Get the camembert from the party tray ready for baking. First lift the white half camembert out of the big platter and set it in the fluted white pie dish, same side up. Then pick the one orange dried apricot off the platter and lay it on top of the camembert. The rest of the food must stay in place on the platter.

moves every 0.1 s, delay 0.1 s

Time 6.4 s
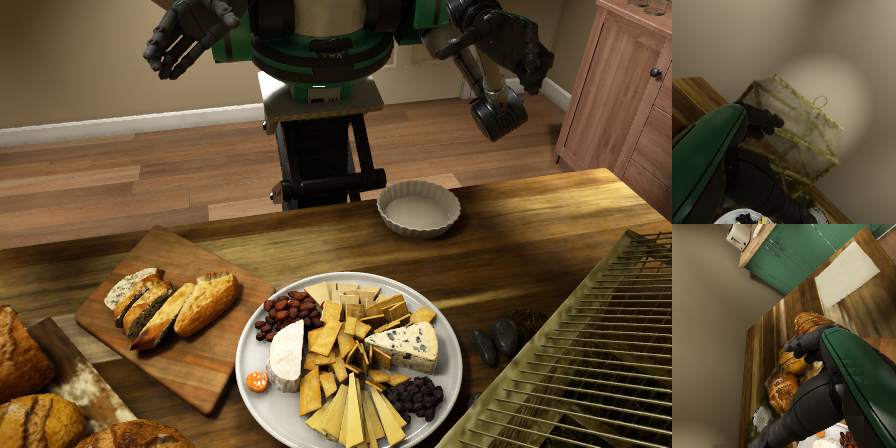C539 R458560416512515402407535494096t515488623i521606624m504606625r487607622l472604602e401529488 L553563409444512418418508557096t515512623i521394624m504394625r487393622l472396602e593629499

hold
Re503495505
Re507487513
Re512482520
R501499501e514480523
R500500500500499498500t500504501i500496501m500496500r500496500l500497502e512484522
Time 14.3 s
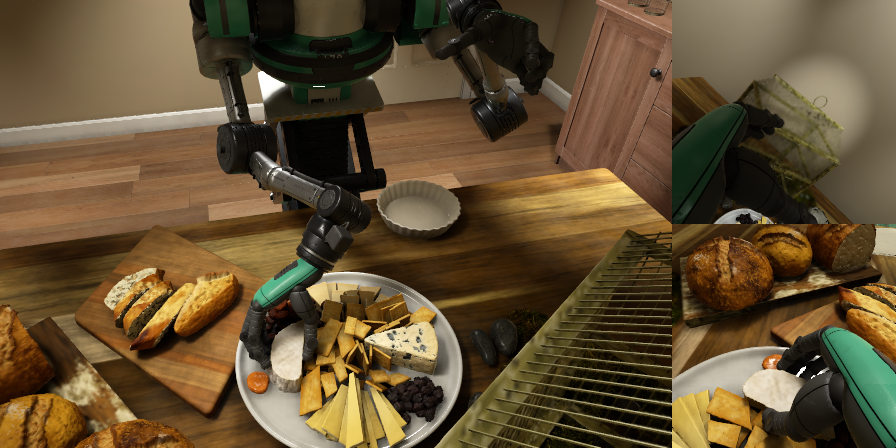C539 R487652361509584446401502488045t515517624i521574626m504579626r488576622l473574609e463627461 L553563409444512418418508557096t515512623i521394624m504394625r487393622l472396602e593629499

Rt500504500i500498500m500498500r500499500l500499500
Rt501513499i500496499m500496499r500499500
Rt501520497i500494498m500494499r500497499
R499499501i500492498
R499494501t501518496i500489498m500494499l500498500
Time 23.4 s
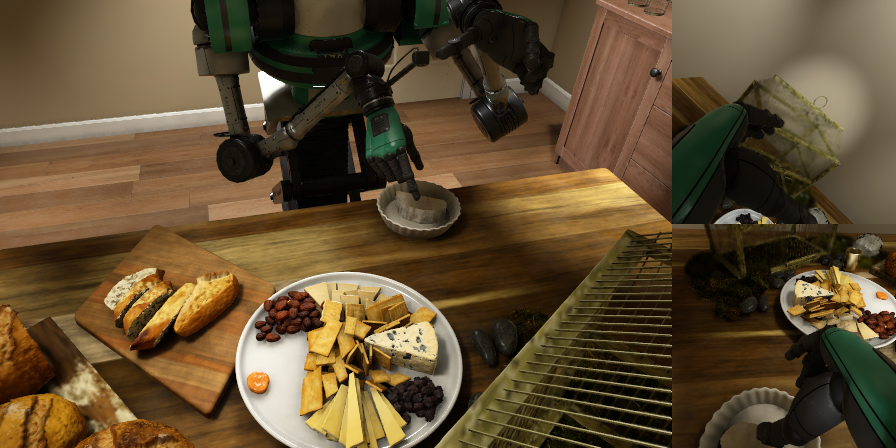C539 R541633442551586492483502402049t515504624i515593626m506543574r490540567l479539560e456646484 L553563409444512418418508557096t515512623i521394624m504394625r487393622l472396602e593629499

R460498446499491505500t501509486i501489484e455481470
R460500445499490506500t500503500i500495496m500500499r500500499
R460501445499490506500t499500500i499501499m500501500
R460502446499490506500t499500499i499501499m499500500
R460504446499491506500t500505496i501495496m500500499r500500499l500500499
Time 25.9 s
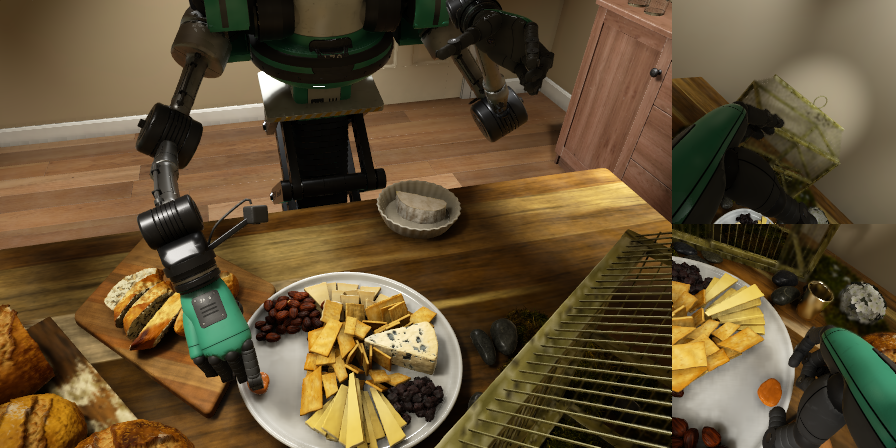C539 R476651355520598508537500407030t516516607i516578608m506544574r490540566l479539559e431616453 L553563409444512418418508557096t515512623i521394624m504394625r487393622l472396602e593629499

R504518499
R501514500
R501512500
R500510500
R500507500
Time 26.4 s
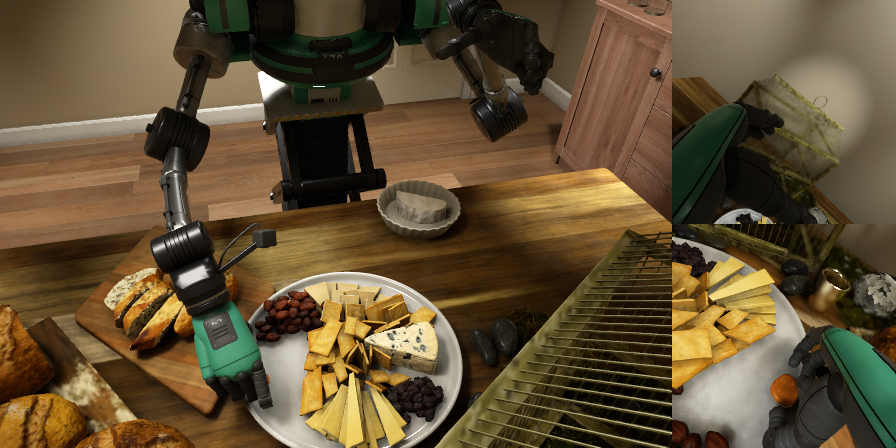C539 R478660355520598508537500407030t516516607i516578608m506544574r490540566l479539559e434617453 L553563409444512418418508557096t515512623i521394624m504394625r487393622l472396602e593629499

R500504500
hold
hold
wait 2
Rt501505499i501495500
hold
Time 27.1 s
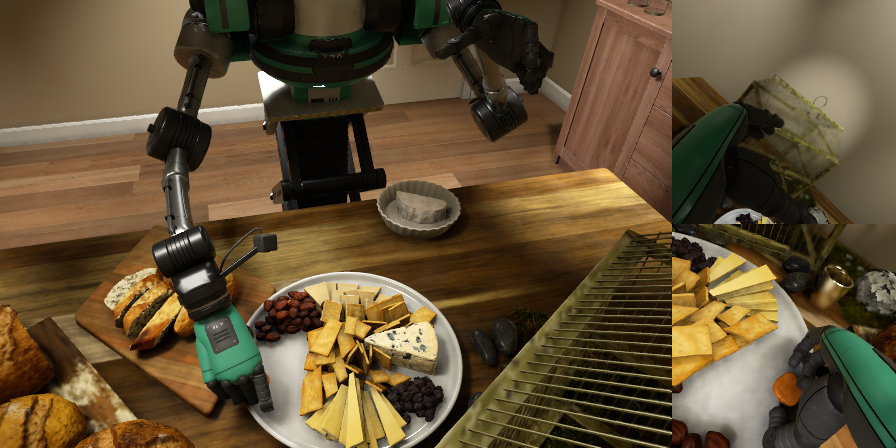C539 R478661355520598508537500407030t516516607i516578608m506544574r490540566l479539559e435617453 L553563409444512418418508557096t515512623i521394624m504394625r487393622l472396602e593629499

Ri501495500
Rt500504500i500495500
Ri500495500
Ri500495500
Rt500502500i500495500
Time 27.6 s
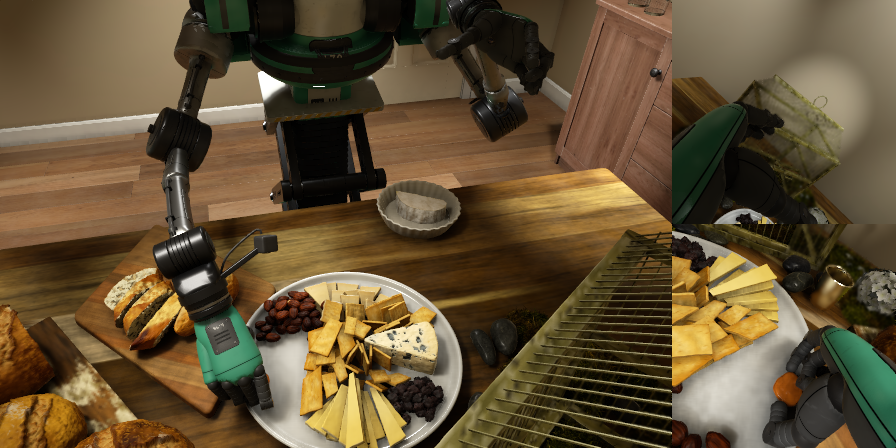C539 R479661355520598508537500407021t517521606i517570608m506544574r490540566l479539559e435618453 L553563409444512418418508557096t515512623i521394624m504394625r487393622l472396602e593629499

Rt500500501i500499500
Rt500502500i500498499m500500499r500500499
Rt500503499i501497498m500500497r500500497l501500497
R499500501
R499497501t500504499i501496499m500500497r500500497
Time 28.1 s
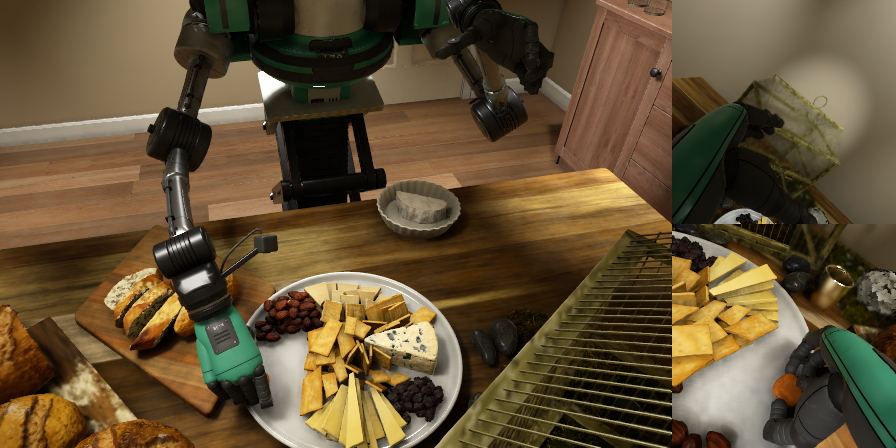C539 R479661355520598508537500407018t517523606i517568607m506544572r490540564l479539558e435618453 L553563409444512418418508557096t515512623i521394624m504394625r487393622l472396602e593629499

R499494500m500500497r500500497l500500498
R500491500i500497500m500500497r500500497l500500498
R500486500i500496499m500500497r500500497l500500498
R500481500t500502500m500500497r500501497l500501498
R500476500m500500497
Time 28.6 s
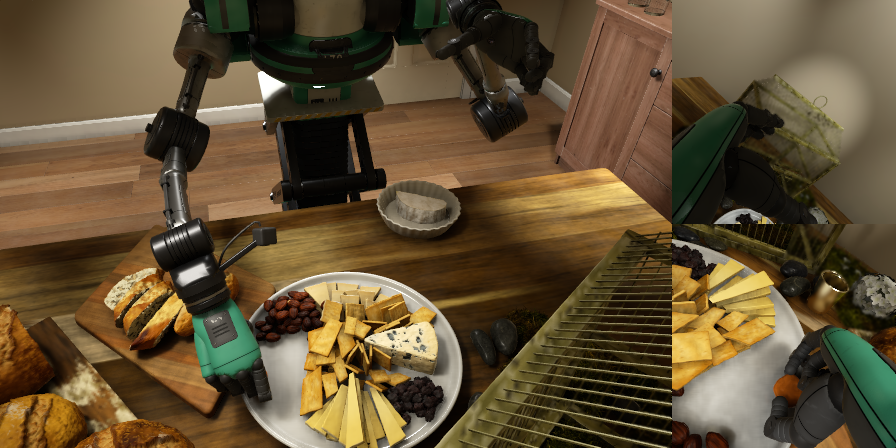C539 R478656355520598508537500407015t517525606i517566608m506544567r491540559l479539554e433617453 L553563409444512418418508557096t515512623i521394624m504394625r487393622l472396602e593629499

R500474500
R500479501m500501498r499501499l500501499
R500489501
hold
hold
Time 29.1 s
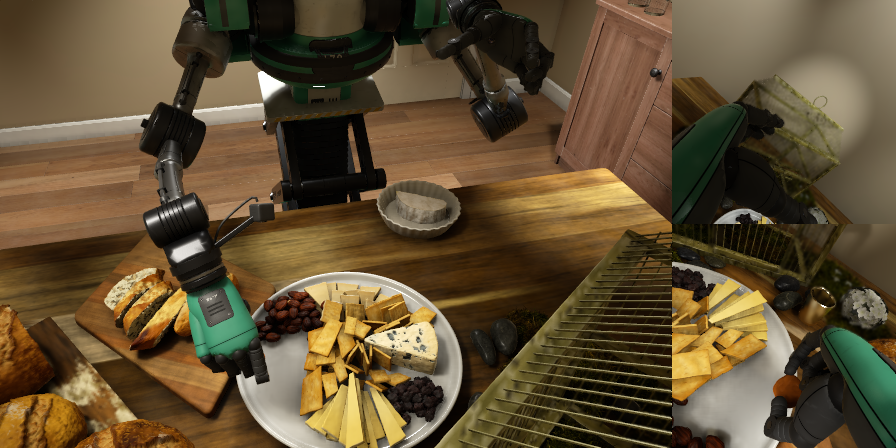C539 R478648355520598508537500407015t517525607i517566608m506545564r490542558l478541553e433615452 L553563409444512418418508557096t515512623i521394624m504394625r487393622l472396602e593629499

R507494510500498500500
R515488522e489508507
R523486534500497500500
R527487540500496500500
R530491544500495500500
R531494546500495500500
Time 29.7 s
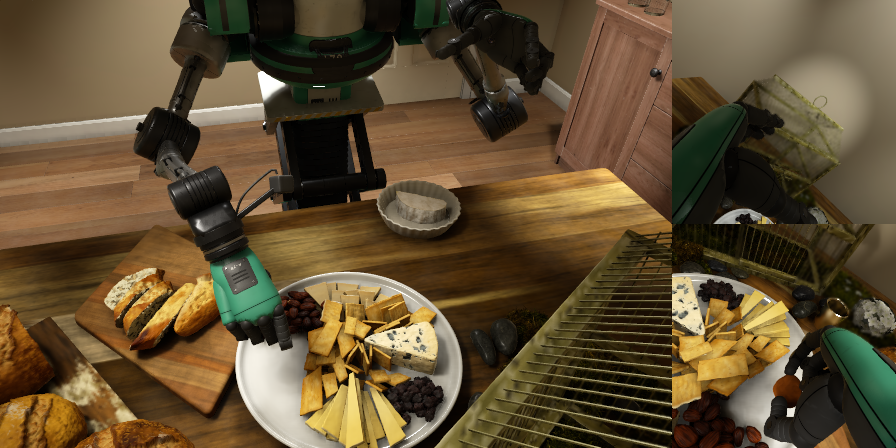C539 R487643367519598508541500409015t517525607i517566608m506545564r490542558l478541553e428619456 L553563409444512418418508557096t515512623i521394624m504394625r487393622l472396602e593629499

R531498546501495500500
R532499546501495500500t499502498r500501499
R532500546501495500500
R532500547501495500500
R531500546501495500500
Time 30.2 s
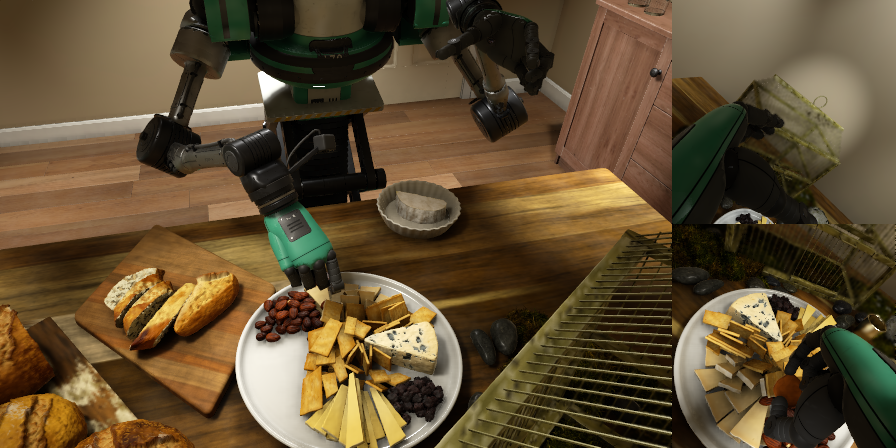C539 R503642390519598509548499412015t517526607i517566608m506545564r490542557l478541552e426627462 L553563409444512418418508557096t515512623i521394624m504394625r487393622l472396602e593629499

R532500546501495500500
R532500546500495500500
R532500546500495500500
R531499546500495500500
R531499546501495500500
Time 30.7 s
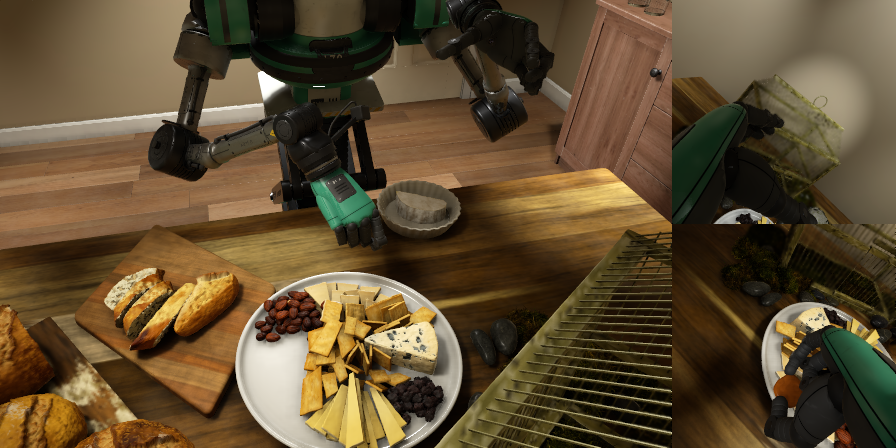C539 R519642413518598511555499417015t517526606i517566608m506545564r490542557l478541552e430632466 L553563409444512418418508557096t515512623i521394624m504394625r487393622l472396602e593629499

R531500546501495500500
R532501546500495500500
R532502546500495500500
R532503546500495500500
R530506545501496500500
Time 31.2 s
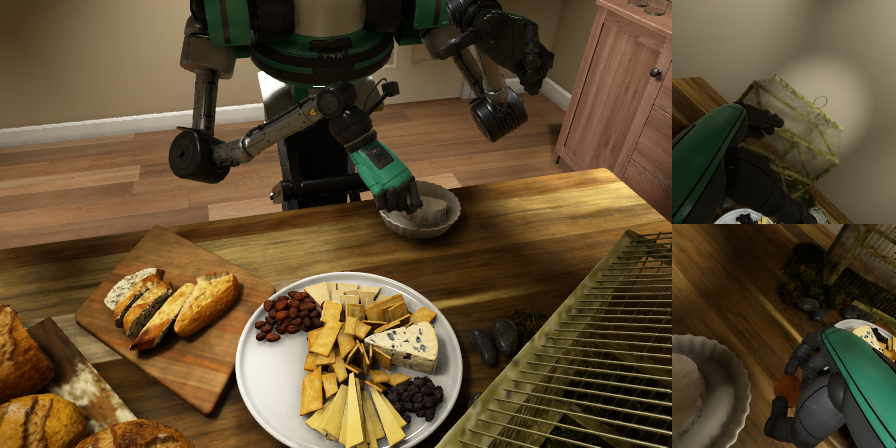C539 R535642436517598513562500422015t517526606i517566608m506545564r490542557l478541552e439636468 L553563409444512418418508557096t515512623i521394624m504394625r487393622l472396602e593629499

R529509542501496500500e520505506
R524511535500497500500
R518510526500498500500
R510506515
R504502506500499500500
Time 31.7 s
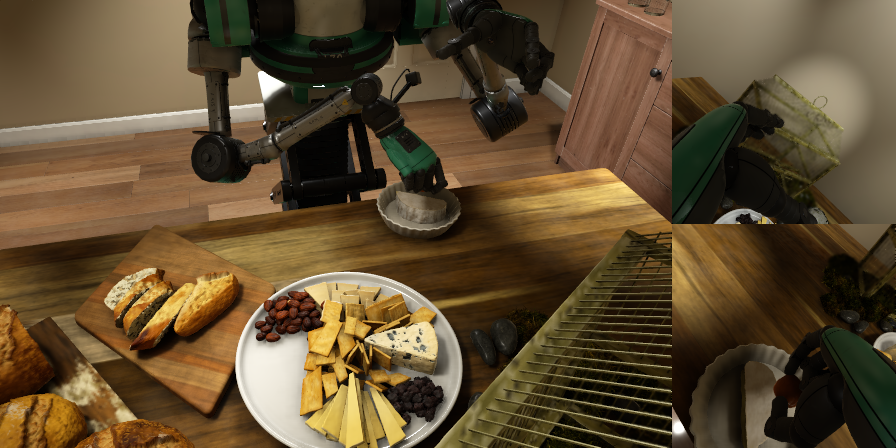C539 R548646455516598514567500425015t517526606i517566608m506545564r490542557l478541552e448639472 L553563409444512418418508557096t515512623i521394624m504394625r487393622l472396602e593629499

R500500500
hold
hold
hold
R500509499
R501517499
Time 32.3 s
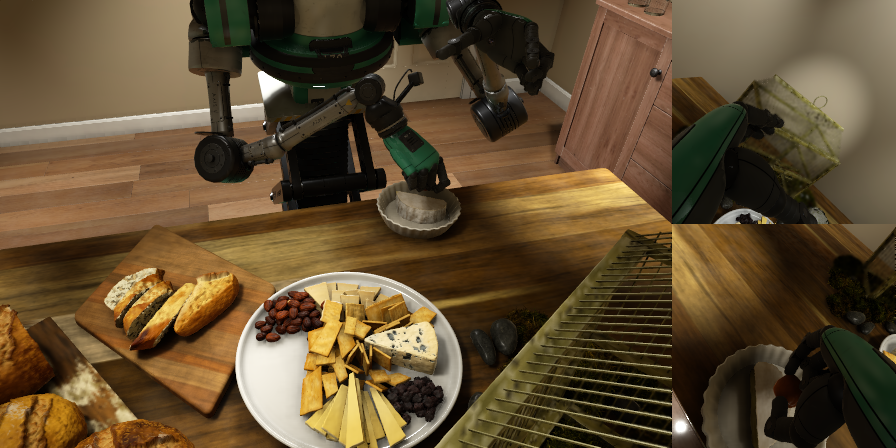C539 R549647457515598514567500426015t517526606i517566608m506545564r490542557l478541552e449640472 L553563409444512418418508557096t515512623i521394624m504394625r487393622l472396602e593629499

R501519499
R501515500
R500512500
R500509500
R500505500
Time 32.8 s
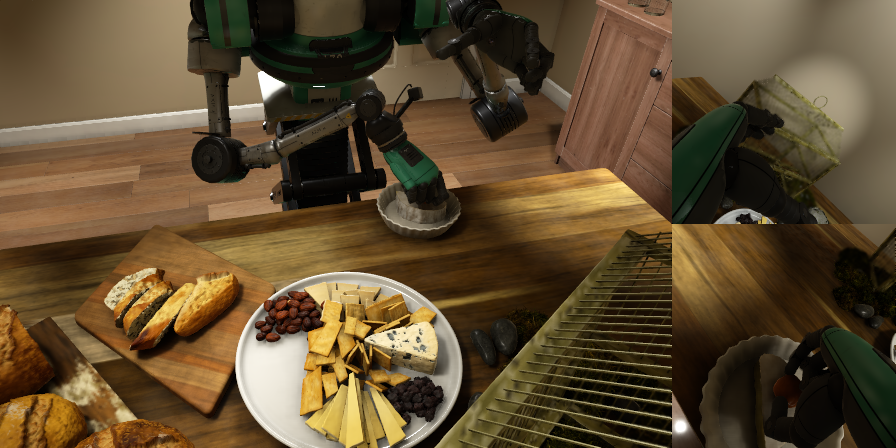C539 R549655456515598514567500426015t517526606i517566608m506545564r490542557l478541552e447641474 L553563409444512418418508557096t515512623i521394624m504394625r487393622l472396602e593629499

hold
hold
hold
Rt500501499i501498500
Rt499500500i500499500
Rt500499500i500501500
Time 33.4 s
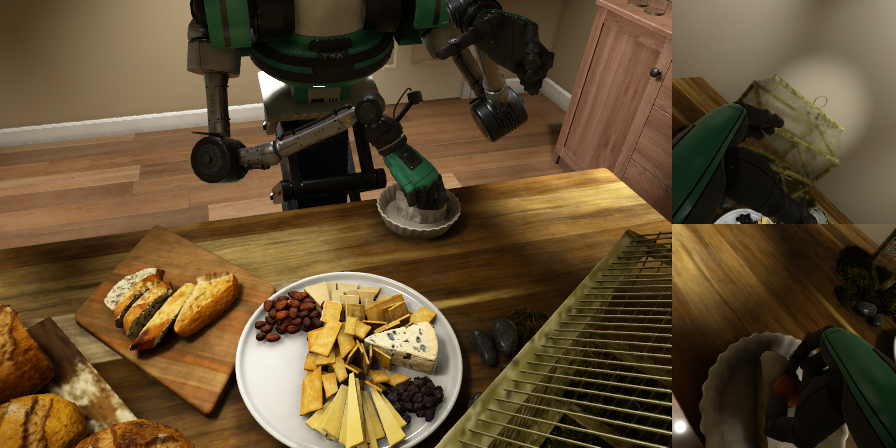C539 R549656456515598514567500426015t517526606i517567608m506545564r490542557l478541552e446642475 L553563409444512418418508557096t515512623i521394624m504394625r487393622l472396602e593629499

Rt500498500i500502499
Rt500497500i500503500
Rt500493501i499508500m500499504r500500502l500500502
Rt498493501i498509500m500499507r500497504l500500503
Rt499494500m500499507r500498506l500499503
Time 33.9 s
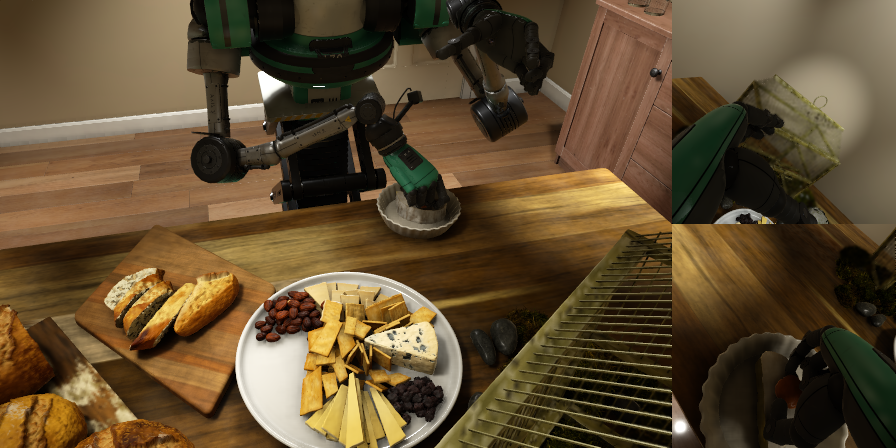C539 R549656456515598514567500426021t517522607i517570608m506545565r490542558l478541553e446642475 L553563409444512418418508557096t515512623i521394624m504394625r487393622l472396602e593629499

Rm500500505l500500503
Ri500501500m500500503r500500504l500500502
R500495500m500500502
R499485500r500500502l500500501
R498475499502500497500
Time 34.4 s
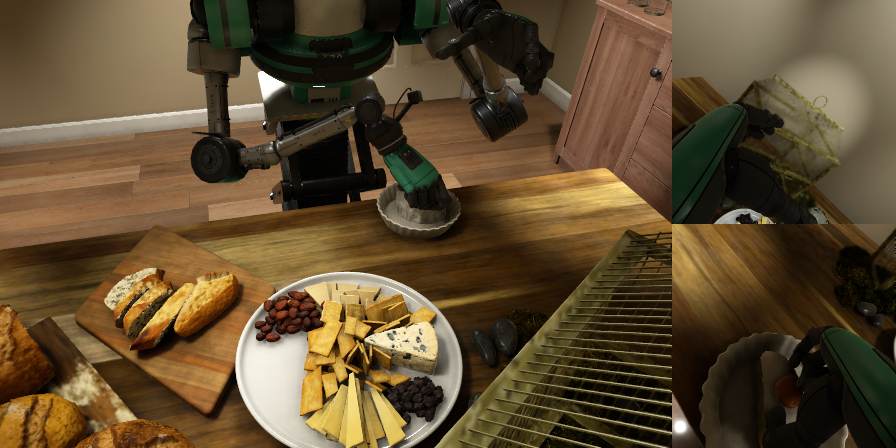C539 R549656456515598514567500426029t516516607i516577608m506544573r490540565l478541557e447642475 L553563409444512418418508557096t515512623i521394624m504394625r487393622l472396602e593629499

R495470496505500494500r500500501
R492469493509500491500l501500501
R490471491511500488500
R488475490512500487500l501499501
R488477490513500486500
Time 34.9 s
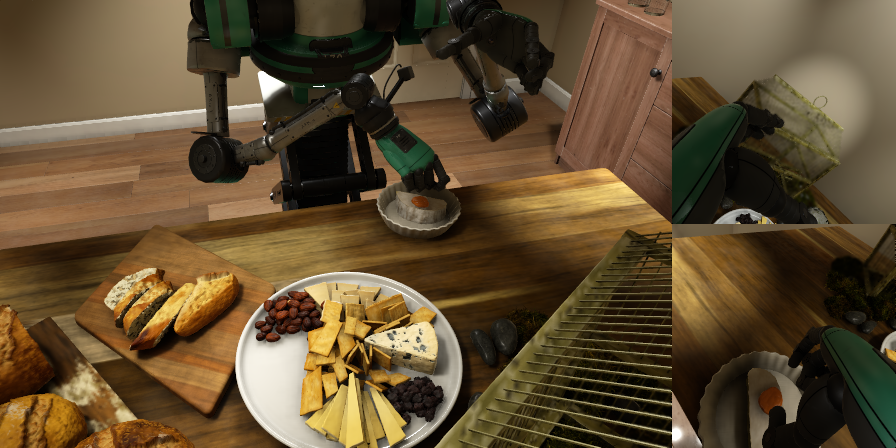C539 R547640454529592526567500426029t516516607i516577608m506544574r490540566l478541558e444641474 L553563409444512418418508557096t515512623i521394624m504394625r487393622l472396602e593629499

R488477490513500486500
R489477490513500486500l500499501
R490479490512500487500e490502504
R491483492510500489500
R493488495507500492500
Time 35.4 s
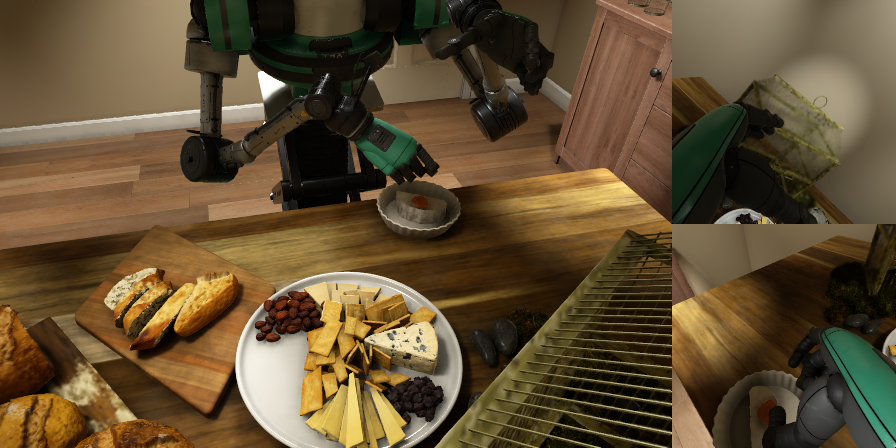C539 R542630450547577543567500426029t516516607i516577608m506544574r490540566l479539559e440642477 L553563409444512418418508557096t515512623i521394624m504394625r487393622l472396602e593629499

R497494498
hold
hold
hold
hold
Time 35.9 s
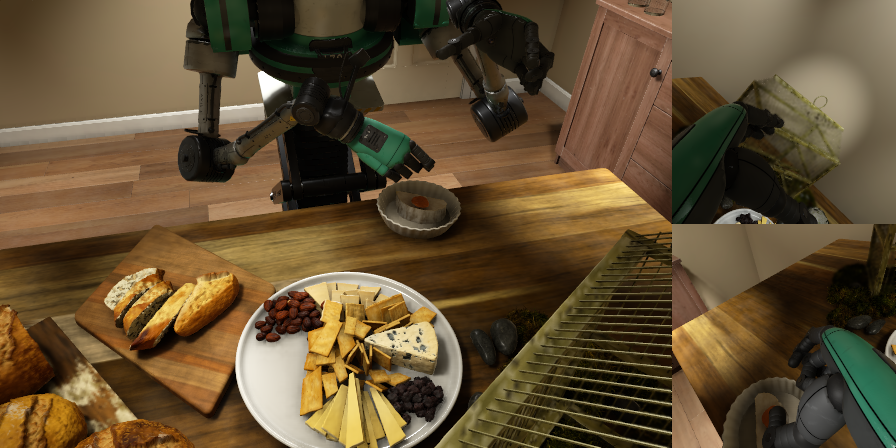C539 R541626449553570548567500426029t516516607i516577608m506544574r490540566l478539560e439643477 L553563409444512418418508557096t515512623i521394624m504394625r487393622l472396602e593629499

hold
hold
hold
hold
hold
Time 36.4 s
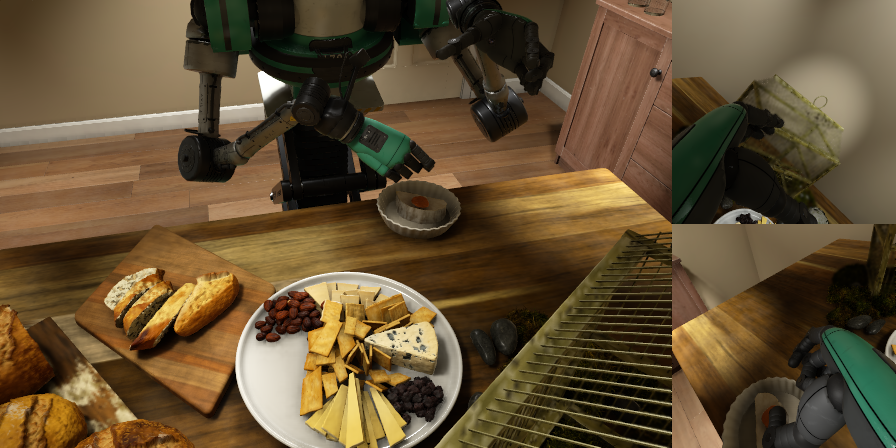C539 R541626449553571547567500426029t516516607i516577608m506544574r490540566l478539560e439643477 L553563409444512418418508557096t515512623i521394624m504394625r487393622l472396602e593629499

hold
hold
hold
hold
hold
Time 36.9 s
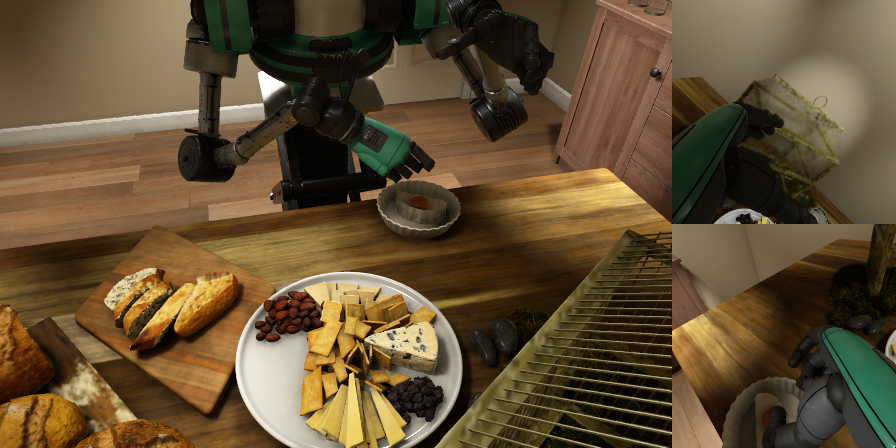C539 R541626449553571547567500426029t516516607i516577608m506544574r490540566l478539560e439643477 L553563409444512418418508557096t515512623i521394624m504394625r487393622l472396602e593629499

done
